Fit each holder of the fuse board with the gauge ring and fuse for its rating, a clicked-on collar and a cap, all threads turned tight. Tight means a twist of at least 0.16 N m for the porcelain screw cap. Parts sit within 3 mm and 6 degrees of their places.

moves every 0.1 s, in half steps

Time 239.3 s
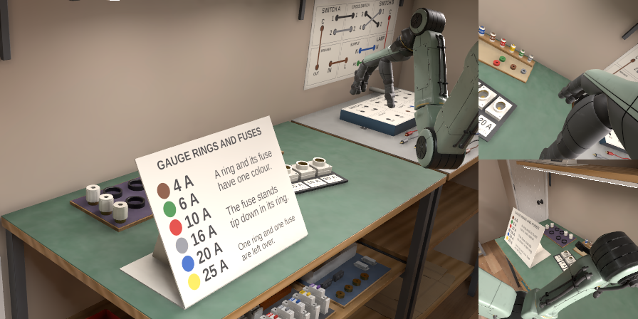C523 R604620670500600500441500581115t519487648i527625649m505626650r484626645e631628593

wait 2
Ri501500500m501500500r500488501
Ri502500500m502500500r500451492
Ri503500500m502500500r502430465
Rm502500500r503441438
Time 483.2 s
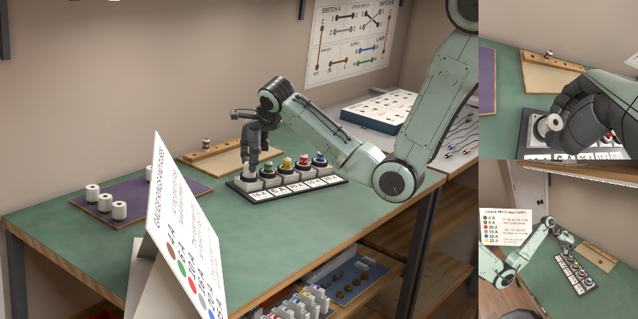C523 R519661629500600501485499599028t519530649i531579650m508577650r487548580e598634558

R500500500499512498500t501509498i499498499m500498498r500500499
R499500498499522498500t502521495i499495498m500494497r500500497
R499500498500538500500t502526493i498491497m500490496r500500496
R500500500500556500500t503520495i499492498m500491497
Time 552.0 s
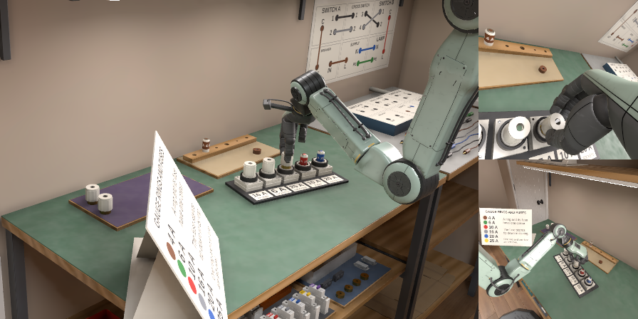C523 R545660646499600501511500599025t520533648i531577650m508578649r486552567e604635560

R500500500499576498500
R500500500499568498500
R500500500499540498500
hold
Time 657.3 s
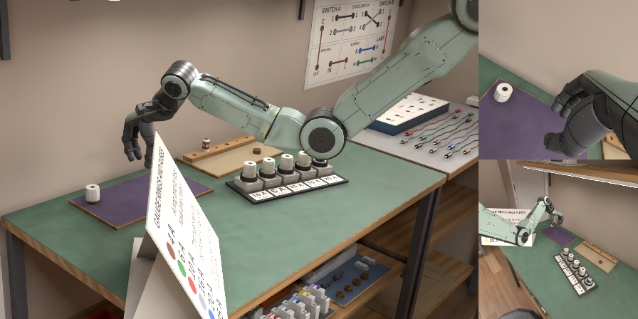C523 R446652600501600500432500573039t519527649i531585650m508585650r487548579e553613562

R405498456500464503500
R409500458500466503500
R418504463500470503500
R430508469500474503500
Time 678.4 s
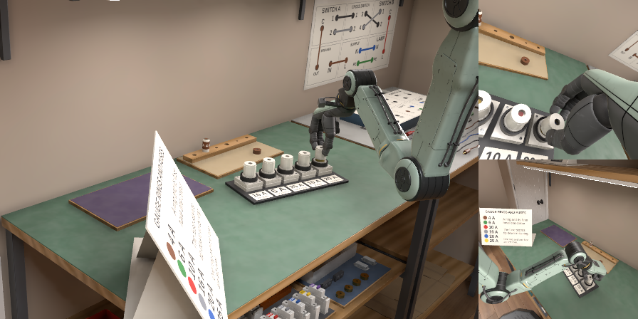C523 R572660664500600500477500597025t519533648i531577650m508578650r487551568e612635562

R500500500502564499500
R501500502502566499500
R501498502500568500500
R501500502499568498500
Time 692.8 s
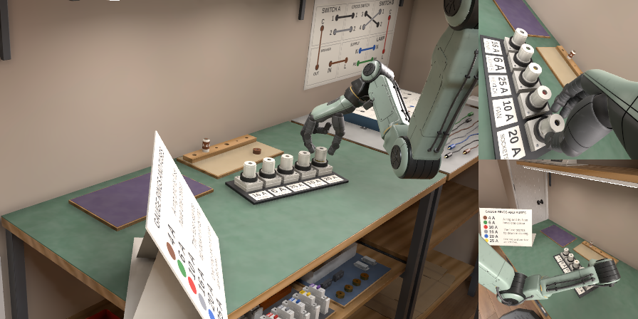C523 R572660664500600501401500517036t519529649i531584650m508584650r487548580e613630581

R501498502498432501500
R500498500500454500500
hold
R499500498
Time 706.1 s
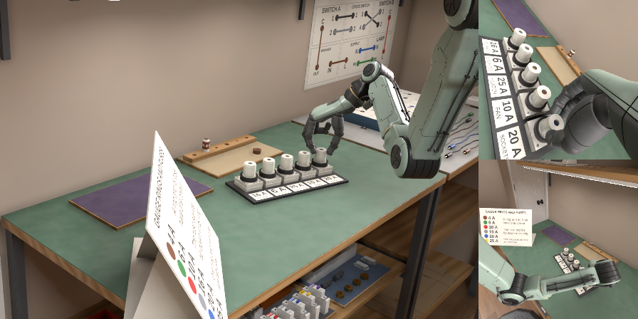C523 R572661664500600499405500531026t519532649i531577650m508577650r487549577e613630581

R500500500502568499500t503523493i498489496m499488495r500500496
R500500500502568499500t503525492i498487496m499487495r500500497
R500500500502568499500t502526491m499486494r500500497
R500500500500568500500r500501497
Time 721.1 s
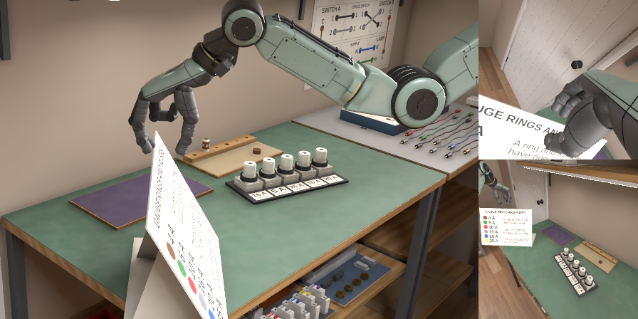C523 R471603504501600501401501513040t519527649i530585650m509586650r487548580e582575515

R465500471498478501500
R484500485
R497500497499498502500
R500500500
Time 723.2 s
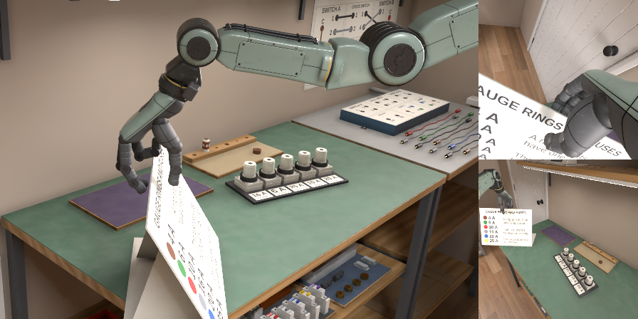C523 R469620501526597499404526505040t519527649i530585650m509586650r487548580e569556515

Rt500505500i500494500m500494500
Ri500493500
Rt500504500i500493500m500494500
Rt500504500i500493500m500494500
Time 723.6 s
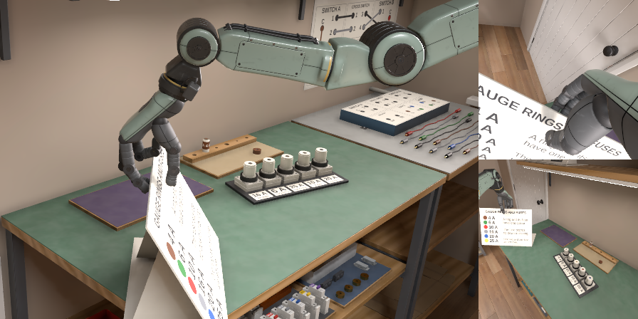C523 R469619501526597499404526505026t519532649i530577651m509578650r487548580e569556515

Rt500504500i500493500m500494500
Rt500504500i500493500m500494500
Rt500504500i500493500m500494500
Rt500505500i500493500m500494500
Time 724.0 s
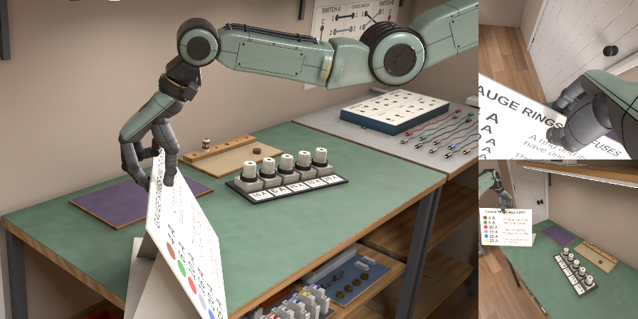C523 R469619501526597499404526505013t519537649i531568651m509571650r487548580e569556515

Rt500505500i500493499m500494500
Rt500505500m500494500
Rt500505500m500494500
Rt500505500i500499500m500498499
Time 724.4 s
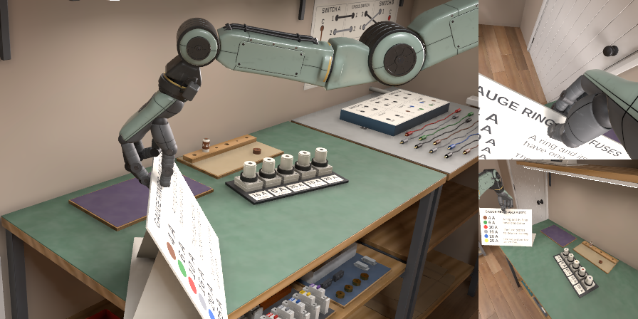C523 R469619501526597499404526505002t520543649i531563650m509565651r487548580e569556515

Rt500505500
Rt501511496i499495498m499493496r500500499
Rt502523490i497488495m498486493r500500497
Rt504534483i495482491m497480489r500500496
Rt505534484r500500496
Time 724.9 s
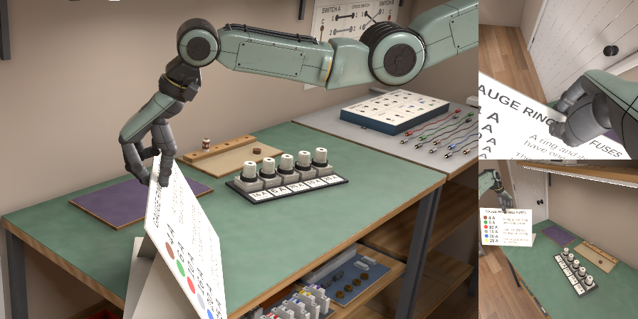C523 R469620501526597499404526505000t518546648i526561649m510563650r487548576e569556515

Rr500500496
Ri502482492r500500497
Rr500500497
Rt508535483m496483491r500501497
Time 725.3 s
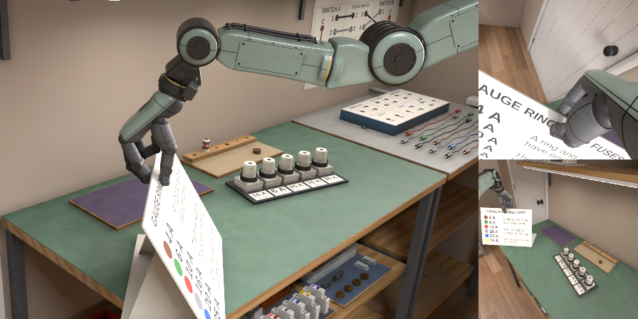C523 R469619501526597499404526505000t516545648i523560649m509561649r487548572e569556515

Ri503485493r500501497
Rm497484491r500501497
Rr500501498
Rt508534484i501483492m496482489r500501498
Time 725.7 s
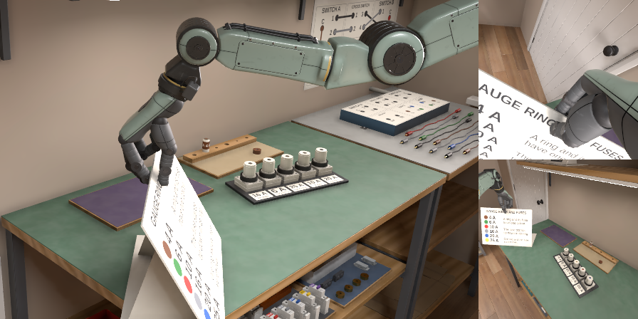C523 R469619501526597499404526505000t517546648i525561649m508562650r487550569e569556515

Rr500502499
hold
hold
hold
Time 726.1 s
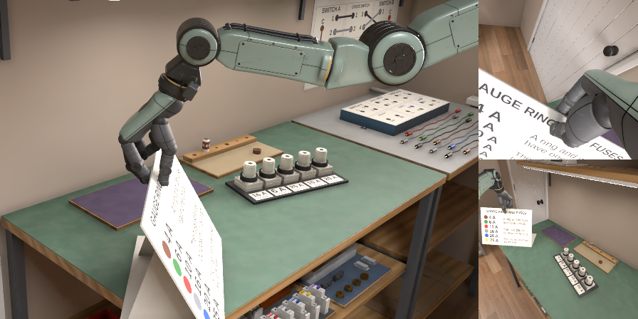C523 R469619501526597499404526505000t517546648i524561649m509562650r487551568e569556515

R504498499
R515494500t509534484
R525488501
R537484502
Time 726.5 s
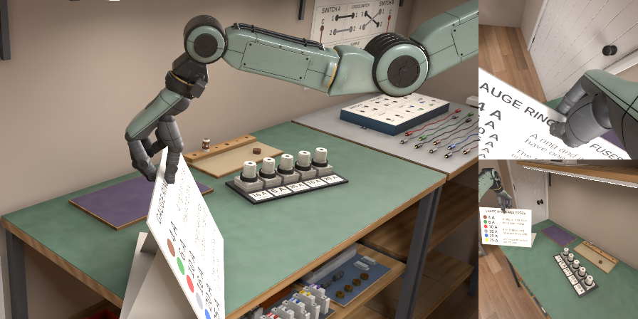C523 R473618502526597499403526505000t517546648i524561649m509562650r487551568e572561515

R545480503
R549478504t510534484m497482489
R544476505
R532464503
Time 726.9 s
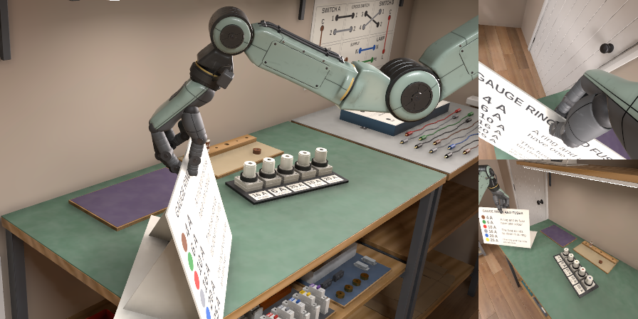C523 R483613502525597499403525505000t518545648i524561649m508561649r487551568e580573516

R524458511501504498500
R522466531501516498500
R525480549501528498500
R530490561501534498500
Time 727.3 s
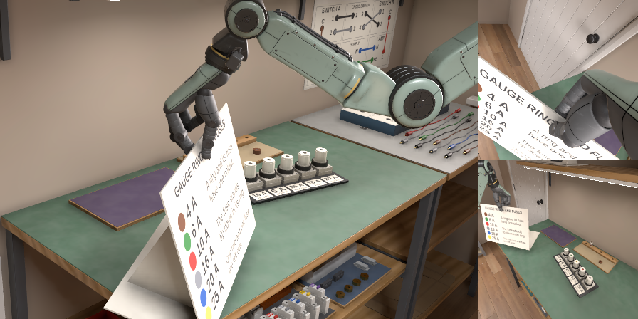C523 R488607510525597495405525520000t518545648i524561649m507561649r487551568e583576518

R532494563501534498500
R527498556501532498500
R521498543501526498500
R514498529501516498500
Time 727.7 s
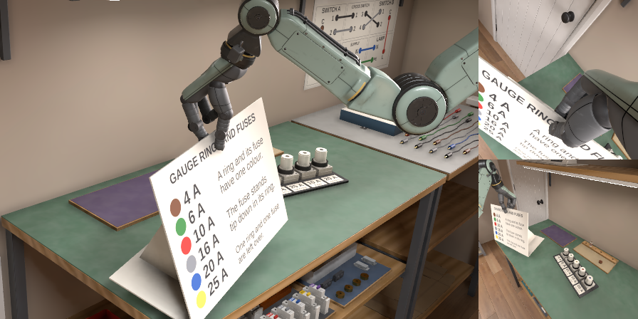C523 R494607521523597489412526540000t518545648i524561649m507560649r487551568e587581522

R511498520501510498500
R511498520501512498500
R513498529501516498500
R521498542500522500500
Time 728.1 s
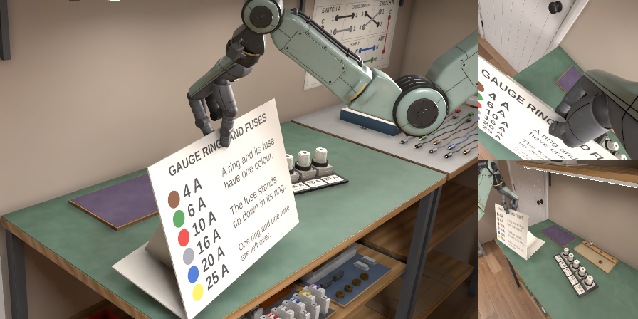C523 R497607526522596486417526549000t518545648i524561649m507560649r487551568e588582524

R529498552502528501500t510534484
R532498561502534499500
R531504559501534498500
R524516547501526498500
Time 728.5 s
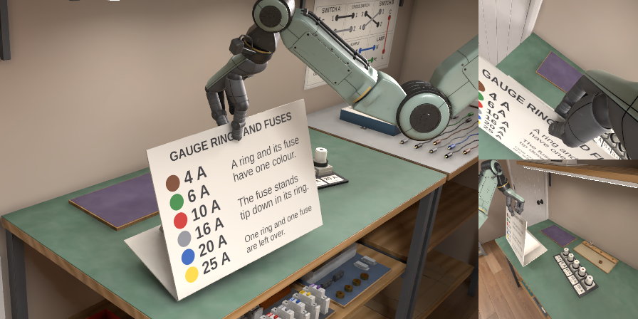C523 R503608539518597482432526568000t519545648i524561649m507560649r487551568e592585528

R513530535501518498500
R492532527
R476530524
R467526526
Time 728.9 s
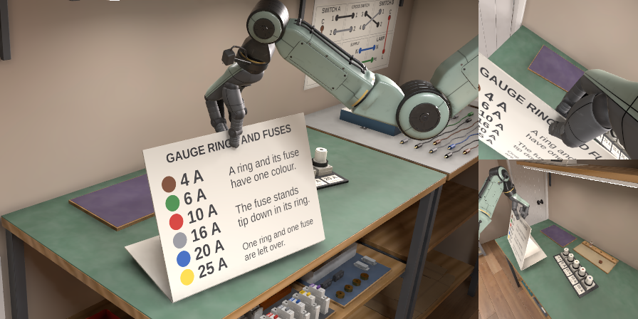C523 R502614545518596480436526572000t519545648i524561649m507560649r487551568e592586531

R465522527
R467518526
R473514521
R481512515
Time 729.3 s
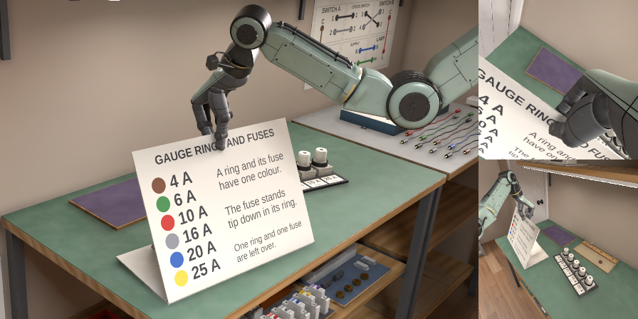C523 R495618550518596480435527572000t519545648i524561649m507561649r487551568e588582534

R489508509
R494502505
hold
Rt511533485
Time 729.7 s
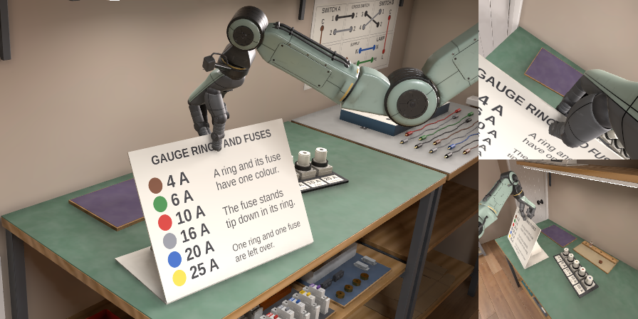C523 R493619552518596480435526572000t519545648i524561649m507561649r487551568e587581534

hold
R501502498t507521493i502487495m499489494
Rt501504499i501498499m500498499
Rt500499500i499500500m500501500
Ri499501500
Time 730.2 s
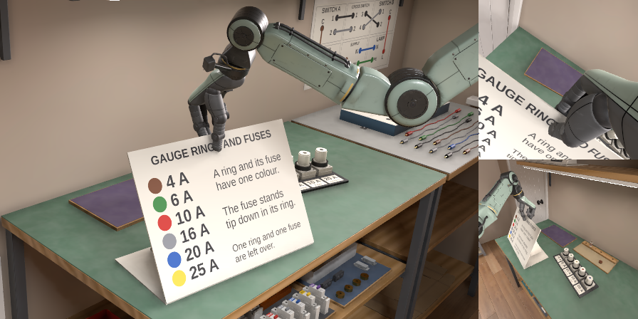C523 R493619552518597481435526572000t518544648i525563650m507563650r487551568e587581534

Rt500499499m500500499
Ri499500499m500500499
Rt501496500i500505500m500505500r500499502
Rt501492501i501512500m500512500r500498506
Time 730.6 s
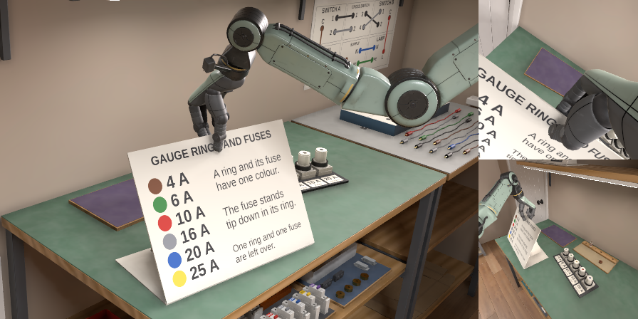C523 R493620552518597481436526572003t518542648i524565649m507565650r487551568e588581534

Rt501490501i504514500m501514500r500499506
Rt500490500i503513500m501513500r500499507
Rt500490500i504511500m501511500r500499506
Rt500489500i503510500m500510500
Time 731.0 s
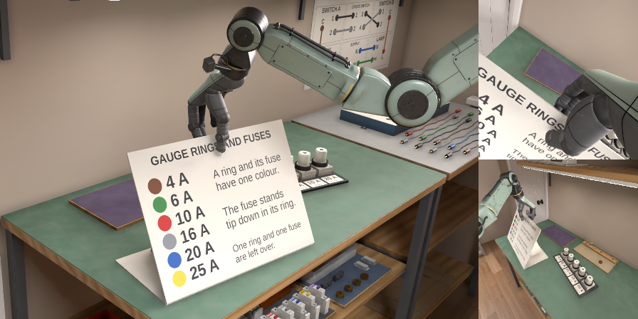C523 R493620552518597481436526572029t519532648i527579649m508580650r487549576e588581534

Rt500490500i503510500m500510500r500499503
Rt500494500m500506500
Rt500498500
hold
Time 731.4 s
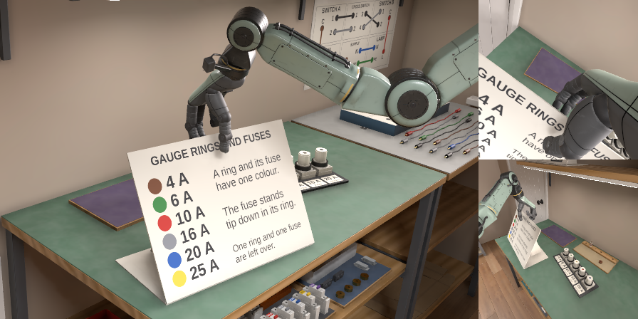C523 R493620552518597481436526572050t519521648i531591650m508591650r487548580e588581534

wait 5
R500498500
R499494502
R494484507
R489470509501502502500
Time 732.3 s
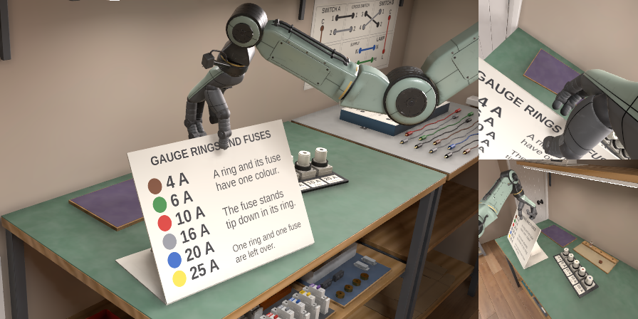C523 R492617553517597481436526572050t519521648i531591650m508591650r487548580e587580534

R486456511505500506500
R490450507510500509500
R501450498518500516500
R515456486522500519500
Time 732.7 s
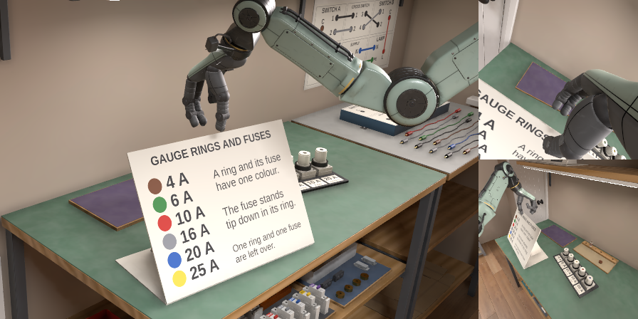C523 R491606554508599491434512574050t519521648i531591650m508591650r487548580e587580533

R529460473520500518500
R539470466517500513500
R547484461
R547492460
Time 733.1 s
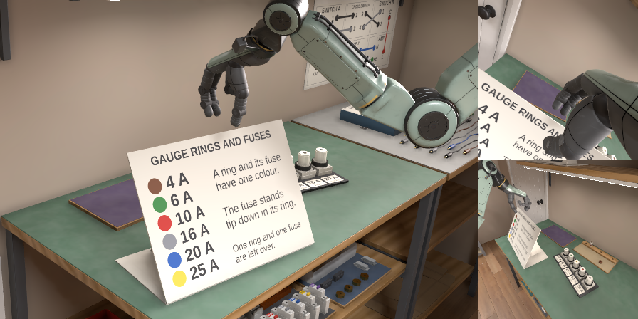C523 R499601547499600500434499575050t519521648i531591650m508591650r487548580e595588527

R548494458
R545496461
R536496471
R525498480
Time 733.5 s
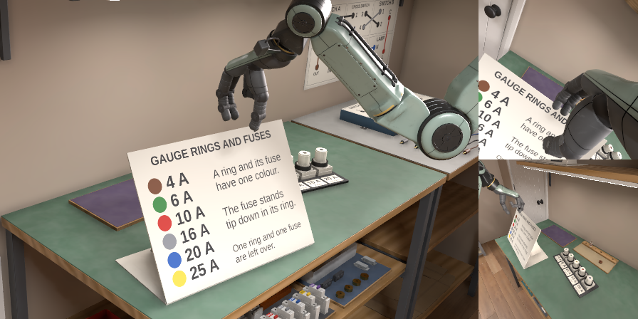C523 R508599539500600500434500575050t519521648i531591650m508591650r487548580e601592523

R511500491
hold
hold
hold
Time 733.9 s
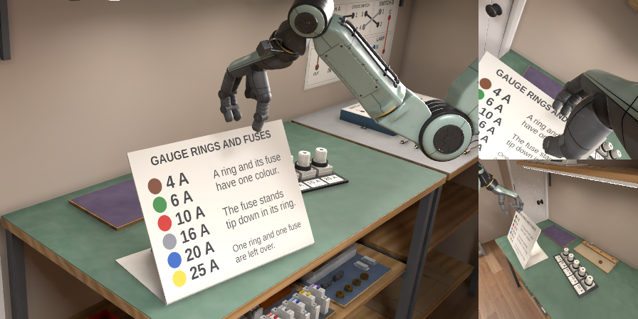C523 R508600539500600500434500575050t519521648i531591650m508591650r487548580e601593522

hold
hold
hold
hold
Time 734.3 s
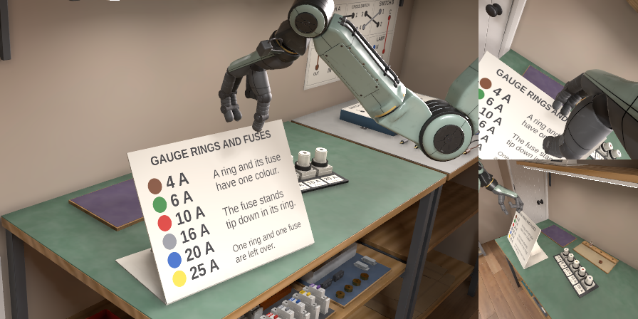C523 R509599539500600500434500575050t519521648i531591650m508591650r487548580e601593522

hold
hold
hold
hold
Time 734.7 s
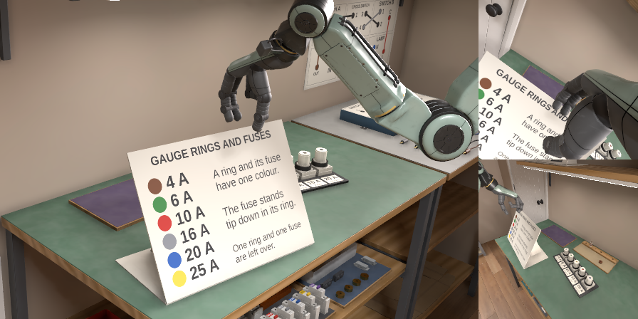C523 R509599539500600500434500575050t519521648i531591650m508591650r487548580e601593522

done
